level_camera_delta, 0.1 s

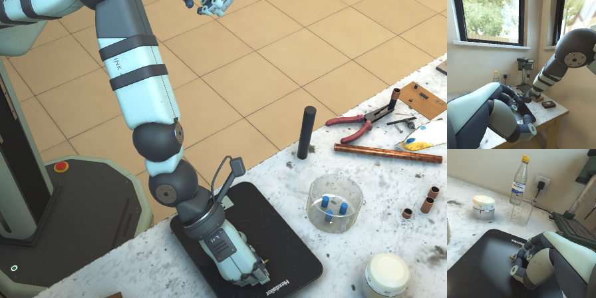R 60 713 388, 47 86 18, 36 -1 -93, 0, tips 15 31 91, 17 44 92, 5 36 58, -8 34 52. L -48 465 713, -62 57 -54, -53 21 82, 14, tips 14 -20 91, 14 -58 92, 5 -36 62, -9 -34 55. Camera 733, 0 75 67, 100 0 0

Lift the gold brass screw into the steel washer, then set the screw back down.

R500500500500500500506t500493500i499509500m500500503r500500503 L500500500500500500501t500500500i500501500m500500499r500500500
